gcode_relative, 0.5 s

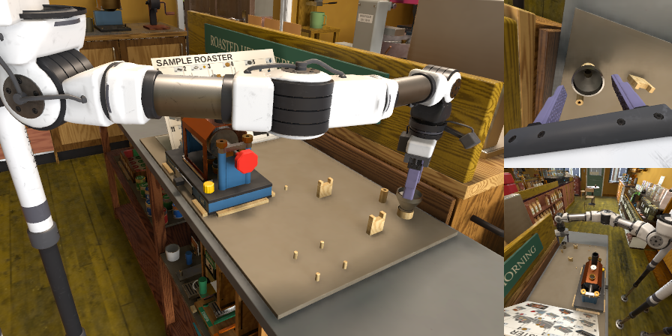R 914 12 91, 0 1 -100, -69 -72 0, 73. Base. Camera 395 -601 494, 22 86 -46, 97 -24 2

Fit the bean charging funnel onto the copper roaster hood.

G91 G1 X1.0 Y-0.2 Z-19.2 A-0.5 B0.0 C0.5 S73.5
